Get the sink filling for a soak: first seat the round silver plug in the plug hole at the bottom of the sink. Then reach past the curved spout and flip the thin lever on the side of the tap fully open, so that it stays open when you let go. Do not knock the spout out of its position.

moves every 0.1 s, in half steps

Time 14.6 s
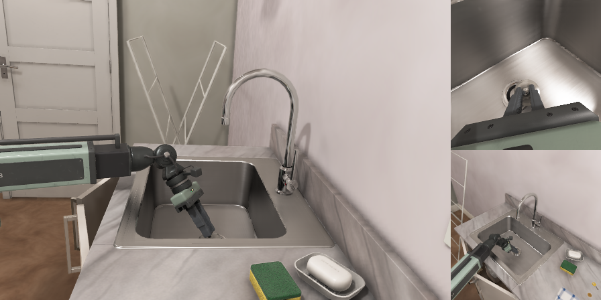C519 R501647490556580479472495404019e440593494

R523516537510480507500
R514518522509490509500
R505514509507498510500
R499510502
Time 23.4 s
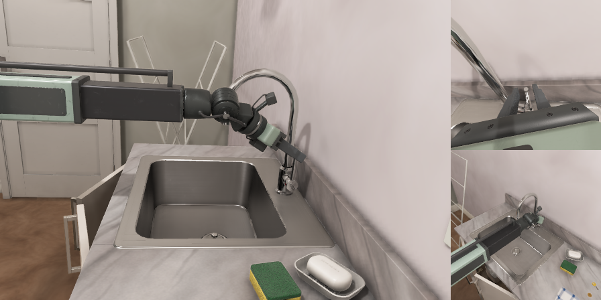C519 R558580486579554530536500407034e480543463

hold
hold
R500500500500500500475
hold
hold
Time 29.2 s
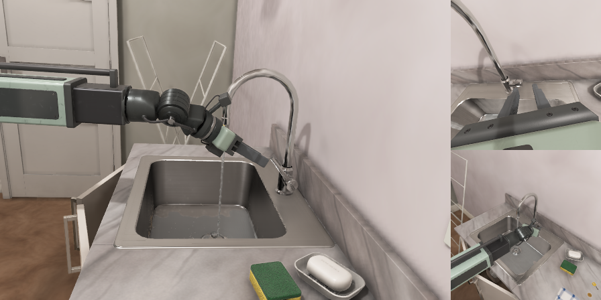C519 R531578469580552529534500406034e452543449

done
